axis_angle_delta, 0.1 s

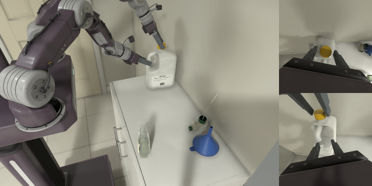R 539 202 995, 79 22 -58, 29 -96 3, 46. L 638 232 1073, 48 -14 -87, -28 -96 1, 66. Camera 247 -672 1529, 21 74 -64, 96 -29 -3

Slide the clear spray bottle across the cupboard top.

right position: -0.7 -5.6 1.9; rotation: -0.97 0.26 0.00 2.3; gripper: 4.9
left position: -1.9 -0.5 1.5; rotation: -0.10 0.08 -0.99 2.9
